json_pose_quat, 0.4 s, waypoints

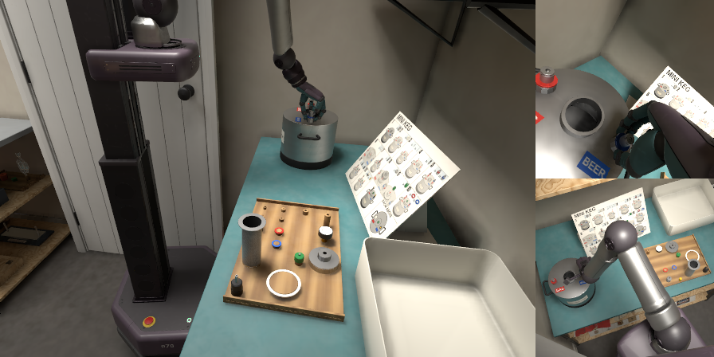R 551 126 992, 0 1 -100, 99 -11 0, 19, tips 14 28 124, 25 63 125, 6 63 125, -10 40 60, -21 40 55. Base. Camera 286 -992 1394, 9 85 -51, 100 -8 4
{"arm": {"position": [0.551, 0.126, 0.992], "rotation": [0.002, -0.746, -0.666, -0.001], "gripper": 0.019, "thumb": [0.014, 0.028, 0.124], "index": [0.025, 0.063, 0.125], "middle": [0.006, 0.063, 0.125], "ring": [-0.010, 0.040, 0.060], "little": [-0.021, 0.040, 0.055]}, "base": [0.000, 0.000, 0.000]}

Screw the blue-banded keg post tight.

{"arm": {"position": [0.551, 0.127, 0.992], "rotation": [0.000, -0.882, -0.472, -0.003], "gripper": 0.004, "thumb": [0.019, 0.062, 0.109], "index": [0.021, 0.045, 0.118], "middle": [0.005, 0.044, 0.116], "ring": [-0.010, 0.041, 0.057], "little": [-0.021, 0.041, 0.052]}}
